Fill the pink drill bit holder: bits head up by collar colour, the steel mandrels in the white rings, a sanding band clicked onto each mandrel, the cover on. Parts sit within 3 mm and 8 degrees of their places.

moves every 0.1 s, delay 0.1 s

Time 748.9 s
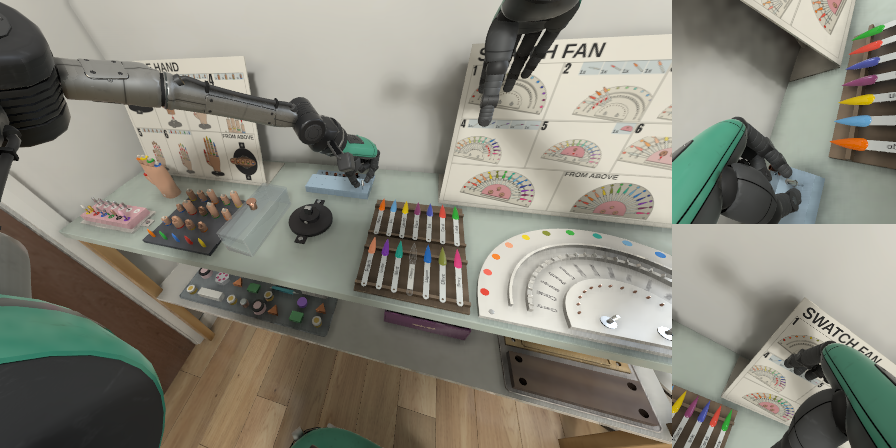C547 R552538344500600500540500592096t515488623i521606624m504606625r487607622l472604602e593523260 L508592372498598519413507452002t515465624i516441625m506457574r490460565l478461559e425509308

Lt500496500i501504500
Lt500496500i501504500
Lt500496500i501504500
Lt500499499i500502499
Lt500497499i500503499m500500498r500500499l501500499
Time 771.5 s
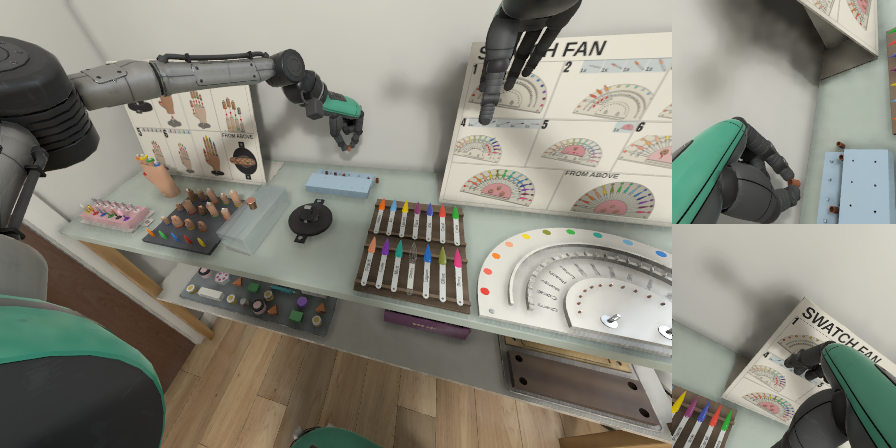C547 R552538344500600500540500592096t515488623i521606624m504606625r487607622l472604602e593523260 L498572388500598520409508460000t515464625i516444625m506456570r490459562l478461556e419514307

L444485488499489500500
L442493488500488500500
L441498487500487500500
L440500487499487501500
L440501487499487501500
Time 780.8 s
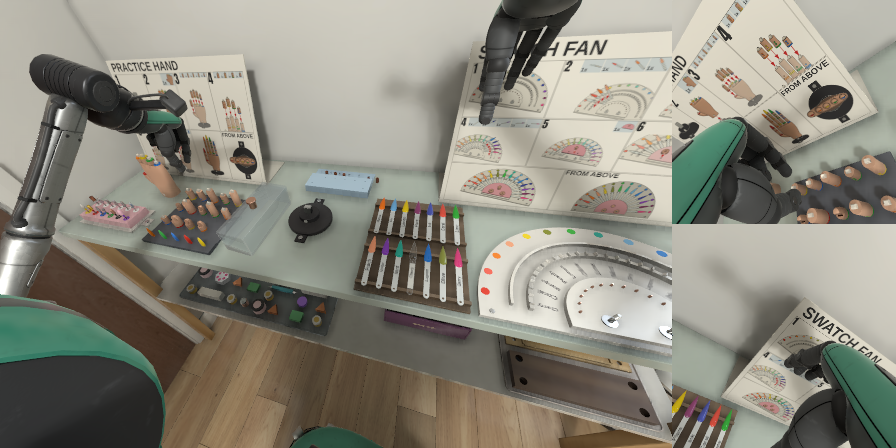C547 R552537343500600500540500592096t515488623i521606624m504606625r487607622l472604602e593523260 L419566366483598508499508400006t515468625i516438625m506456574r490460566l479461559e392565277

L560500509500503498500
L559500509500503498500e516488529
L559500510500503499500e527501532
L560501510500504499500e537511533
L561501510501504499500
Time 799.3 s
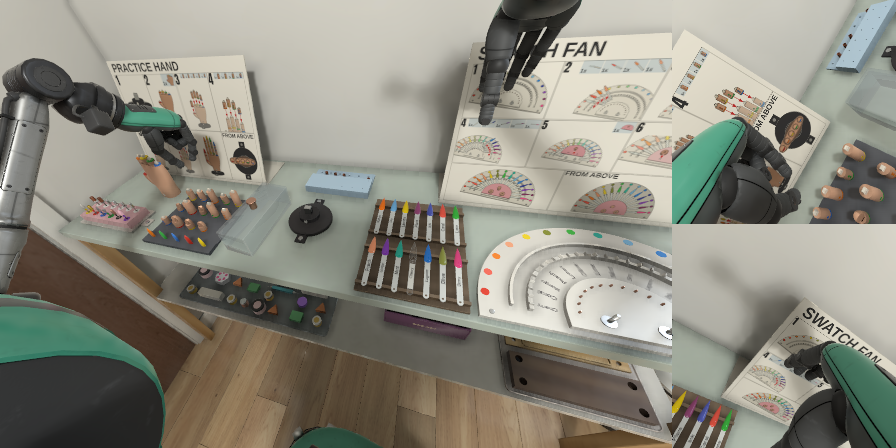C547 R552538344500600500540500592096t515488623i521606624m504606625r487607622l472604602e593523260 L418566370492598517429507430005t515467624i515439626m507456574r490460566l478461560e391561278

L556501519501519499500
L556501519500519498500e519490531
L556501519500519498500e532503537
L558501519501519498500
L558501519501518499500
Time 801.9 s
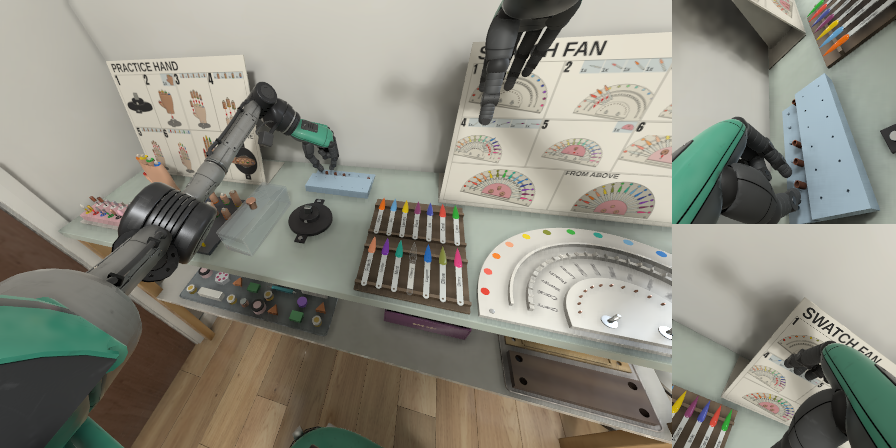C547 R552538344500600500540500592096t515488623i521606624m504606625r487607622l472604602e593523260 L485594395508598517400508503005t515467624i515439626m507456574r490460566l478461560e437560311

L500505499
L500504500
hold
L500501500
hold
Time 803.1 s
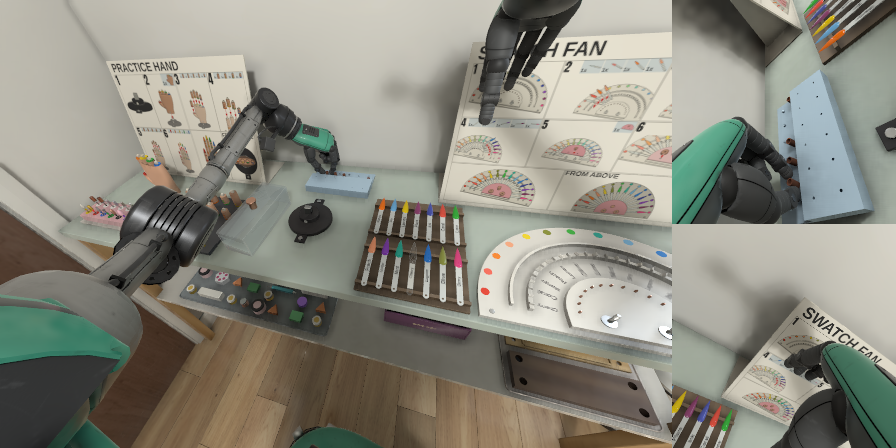C547 R552537344500600500540500592096t515488623i521606624m504606625r487607622l472604602e593523260 L485597394508598517400508503000t515464624i516443626m507456574r490460566l478461560e437561311

hold
Lt500499499i500502499m500501499r500500499
Ll501500499
Lm500500498r500500498
hold
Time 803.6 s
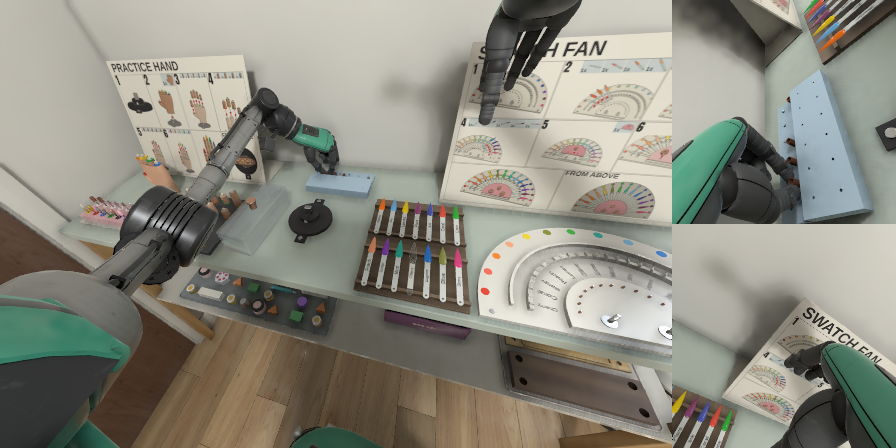C547 R552538344500600500540500592096t515488623i521606624m504606625r487607622l472604602e593523260 L485597394508598517400508503000t515464624i516444625m507457573r490460565l479461559e437561311

Ll500500499
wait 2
Lt500499500
Lt500501500i500501500
Li500499500
Lt500502500i500498500
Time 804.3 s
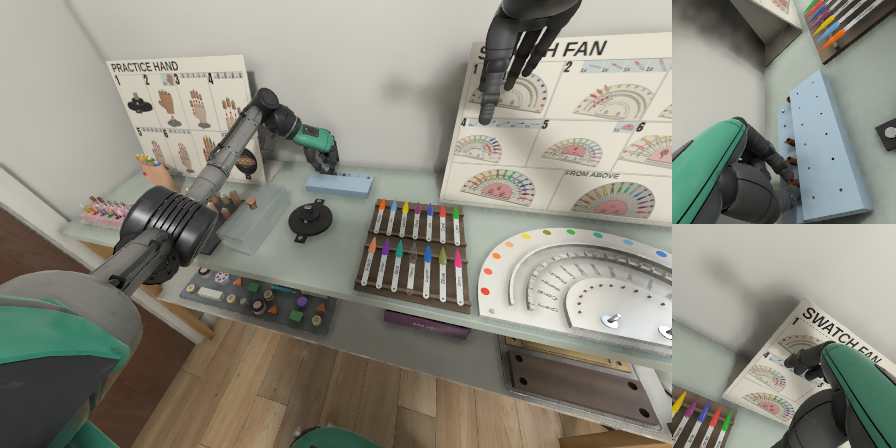C547 R552537344500600500540500592096t515488623i521606624m504606625r487607622l472604602e593523260 L485597394508598517400508503000t515465624i516444626m507456572r490460564l479461558e437561311

Lt500502500i500497500
Lt500502500i499497500
Li499497500m500500501r500500501l500500501
Lm500500502
hold
Li500499500r500500501l500500501
hold
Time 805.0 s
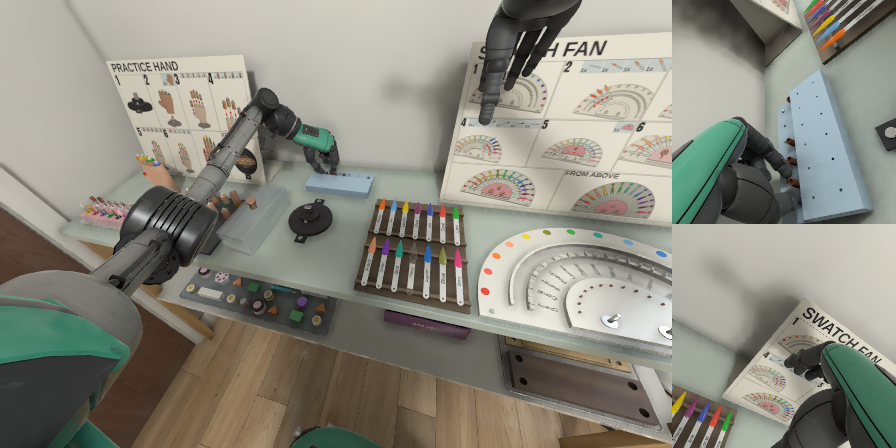C547 R552537344500600500540500592096t515488623i521606624m504606625r487607622l472604602e593523260 L485597394508598517400508503004t515467624i516439625m507456574r490460566l478461560e437561311

hold
L500499499
L500499498
L499499498
L499499498
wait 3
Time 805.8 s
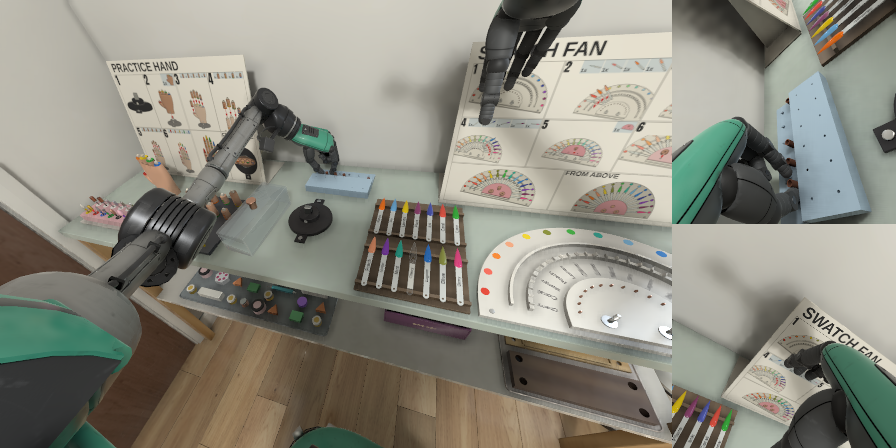C547 R552537344500600500540500592096t515488623i521606624m504606625r487607622l472604602e593523260 L485596394508598517400508503004t515467624i516439625m507456574r490460566l478461560e436561311

hold
Lt500498500i500502500
Lt500496500i500505500
hold
Lt500496500i501505500
Lt500499500i500502499
Lm500500499r500500499l501500499
L500500500
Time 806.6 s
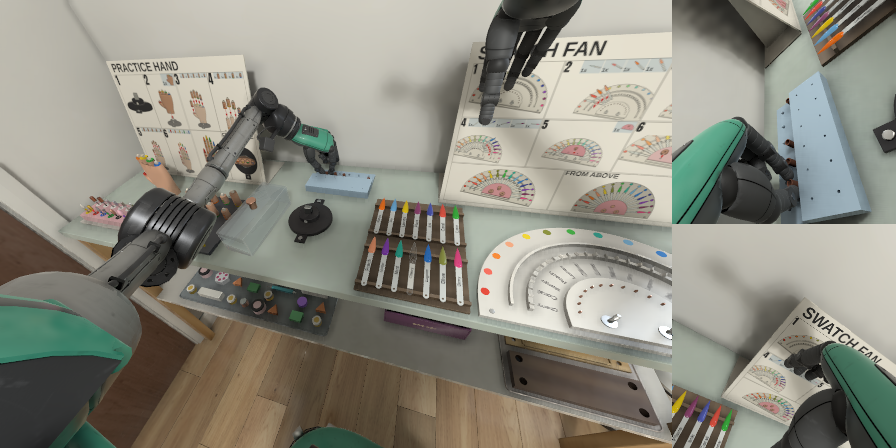C547 R552537344500600500540500592096t515488623i521606624m504606625r487607622l472604602e593523260 L485596394508598517400508503000t515464625i516443626m507456574r490460566l478461560e436561311

Lm500500498
Li500501500r500500499l500500499
hold
hold
L500491500t501497499i501503499r500500499
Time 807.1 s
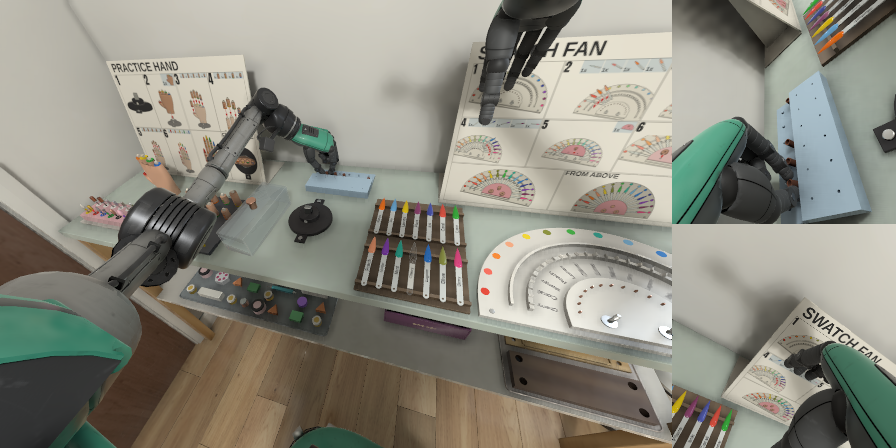C547 R552537344500600500540500592096t515488623i521606624m504606625r487607622l472604602e593523260 L485596394508598517400508503000t515464624i516443626m507456572r490460564l479461558e436561311

L500480500m500500498r500500498l500499499
L498464499500496500500t501496499i501504499l500499498
L494454497500492500500r500499498
L486448495501488500500m500500499
L477450491500486500500i500503499
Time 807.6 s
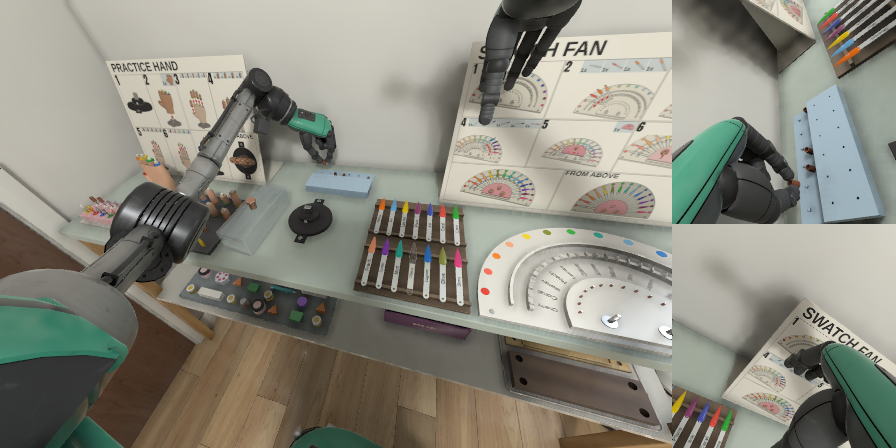C547 R552538344500600500540500592096t515488623i521606624m504606625r487607622l472604602e593523260 L483582393507598518400508496000t515464624i517444625m507456570r490459562l479460556e431558311

L464460487500485499500e463496489
L455472484500484499500e456499483
L448485482499483500500e452502476
L446493481499483500500
L444498481499482500500
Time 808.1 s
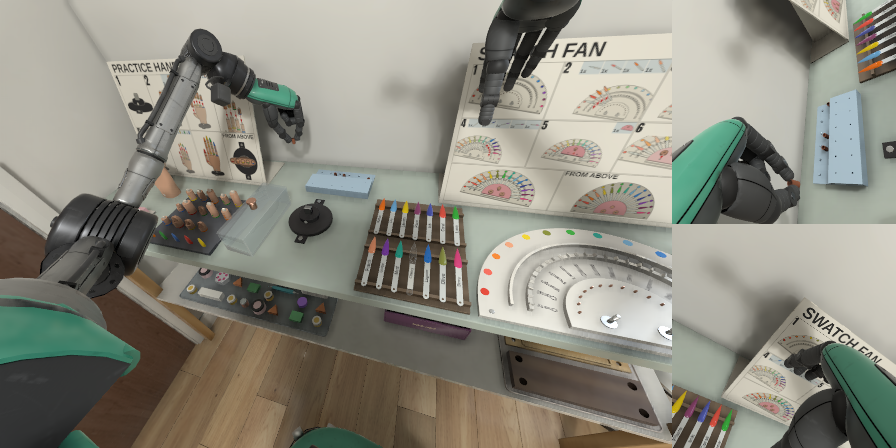C547 R552538344500600500540500592096t515488623i521606624m504606625r487607622l472604602e593523260 L463566386502598519405508469000t515464624i516444625m507456570r490459562l479460556e410558301

L445499480500482500500
L446499480500482500500
L448498480500482500500e467496463
L448499481499481500500e480510468
L447501481499481500500e490522472
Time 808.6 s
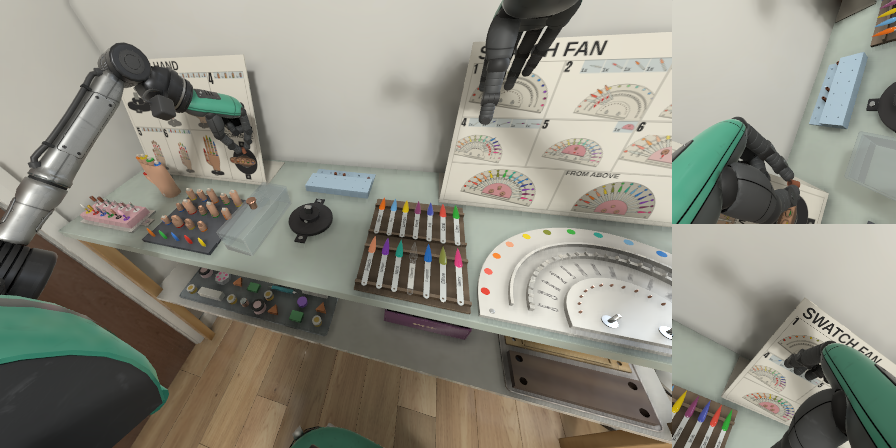C547 R552537344500600500540500592096t515488623i521606624m504606625r487607622l472604602e593523260 L437566376496598520420509441000t515464624i516444625m507456570r490459562l479460556e392557282

L446501481498480500500
L445501480498480501500
L444501480499480501500
L444501482499480501500
L444501484499480500500
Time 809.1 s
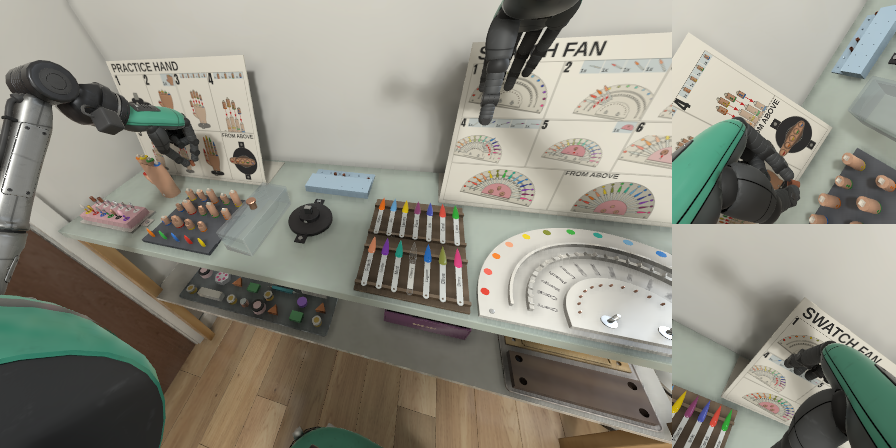C547 R552538344500600500540500592096t515488623i521606624m504606625r487607622l472604602e593523260 L410565366490598518444509418000t515464624i516444625m507456570r490459562l479460556e391568271

L443502487498480500500
L442503490498481501500
L441503493499481501500
L441503498499481501500
L441504503499481500500
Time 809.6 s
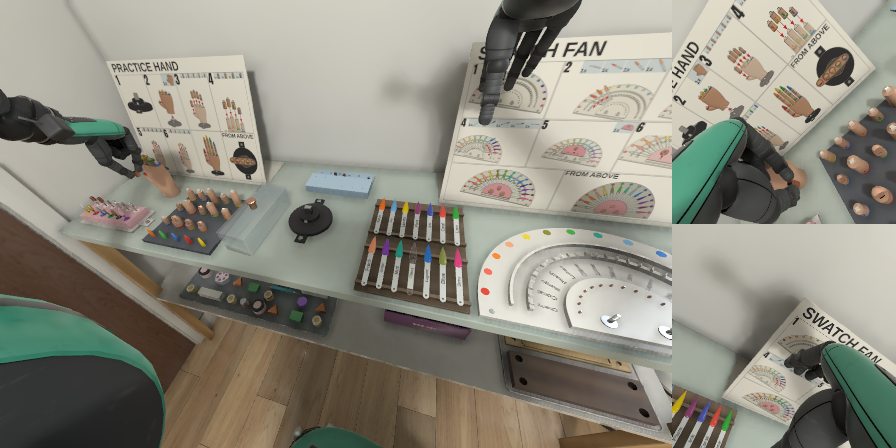C547 R552538344500600500540500592096t515488623i521606624m504606625r487607622l472604602e593523260 L381565360486598513474509404000t515464624i516444625m507456570r490459562l479460556e390570267

L442504511499482500500
L444506517499483500500
L447512521499484501500
L451519522500485501500
L462531517500487501500
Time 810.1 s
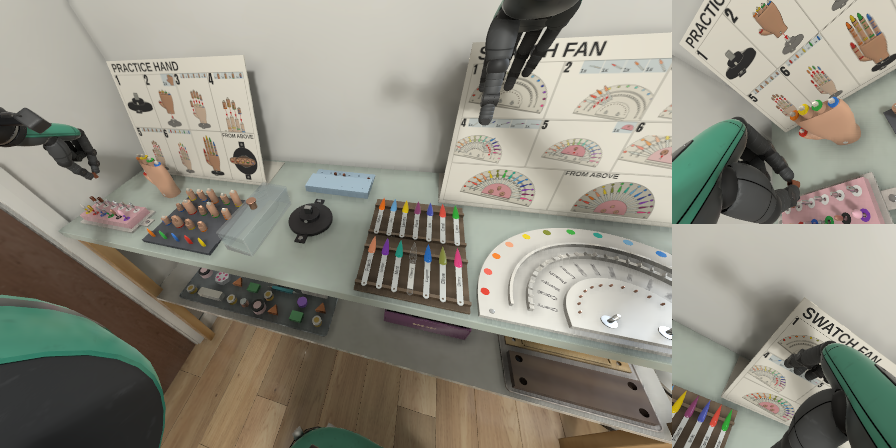C547 R552538344500600500540500592096t515488623i521606624m504606625r487607622l472604602e593523260 L353568367483598507503508400000t515464624i516444625m507456570r490459562l479460556e387560272

L474539511500489501500
L487539505e502509497
L495531502
L499520499
L500509499500499500500
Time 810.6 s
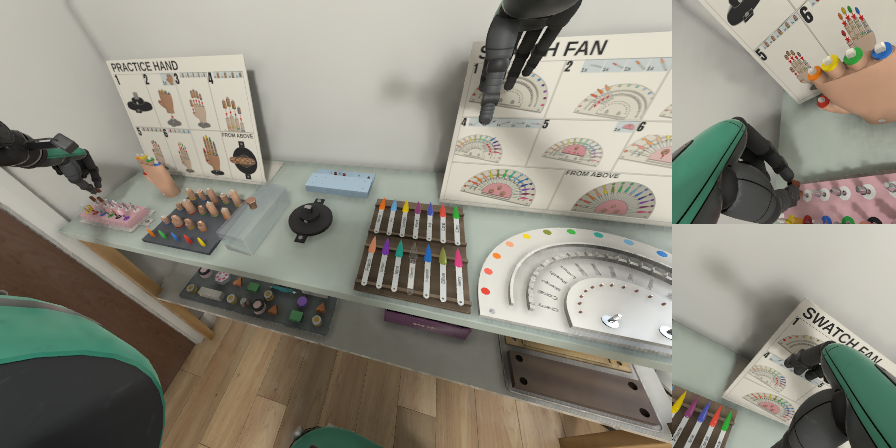C547 R552537343500600500540500592096t515488623i521606624m504606625r487607622l472604602e593523260 L344582371482598505515508401000t515464624i516444625m507456570r490459562l479460556e388562272

hold
hold
hold
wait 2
L501501500
hold
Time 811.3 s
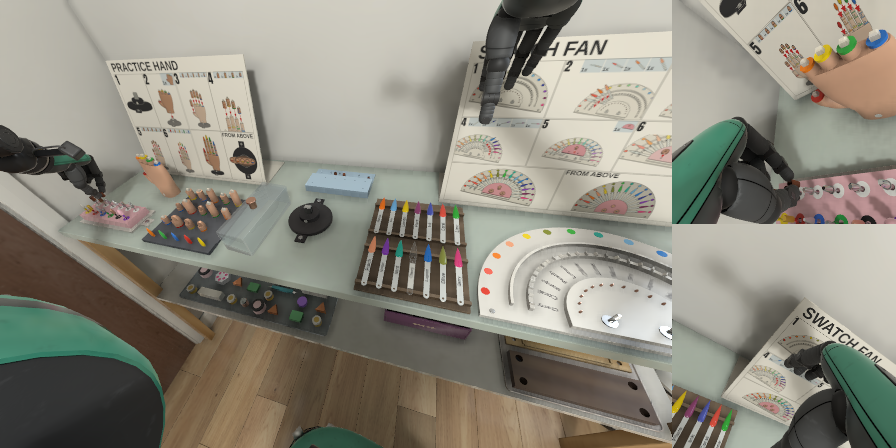C547 R552537343500600500540500592096t515488623i521606624m504606625r487607622l472604602e593523260 L344584371482598505516508402000t515464624i516444625m507456570r490459562l479460556e388563272

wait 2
L500500499
L502501497
L503502495
hold
L501501498
